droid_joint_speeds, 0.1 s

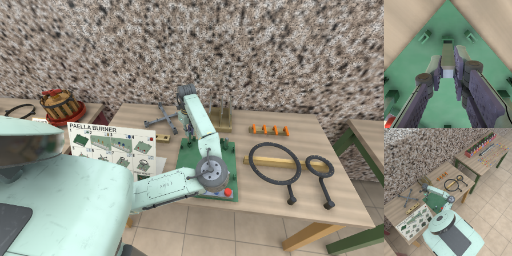R joints 79 101 -78 104 -76 99 -19, 659 -203 124, 0 0 -100, 73 -69 0, 15. Torso joints 611. Base. Camera 62 -330 785, 68 13 -72, 15 -99 -3

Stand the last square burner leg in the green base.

[0.03, -0.05, -0.05, 0.10, -0.10, -0.09, 0.06, 1.00, 0.000, 0.000, 0.000, 0.00]
